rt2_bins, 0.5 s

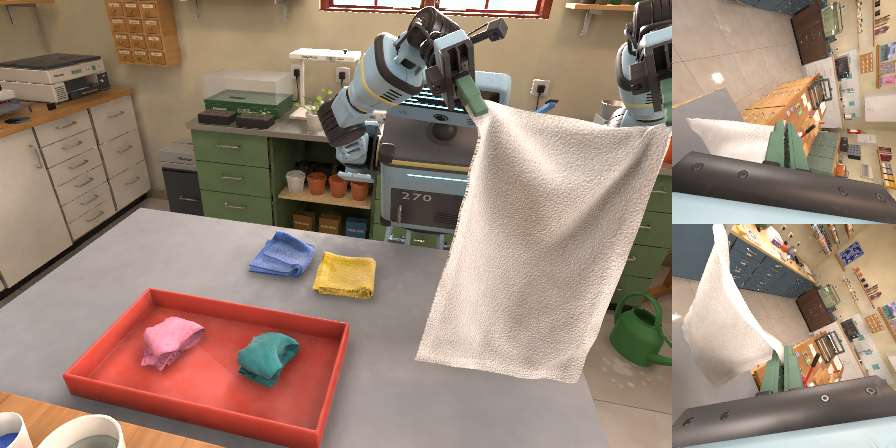R 673 19 1319, 83 38 -40, 51 -22 83, 3. L 688 266 1330, 85 -8 -52, 40 -53 74, 4. Base. Camera 1313 -57 1476, -85 -18 -50, -22 98 2

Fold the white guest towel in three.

0 99 112 101 119 158 130 253 97 114 101 124 151 125 255 128 128 128
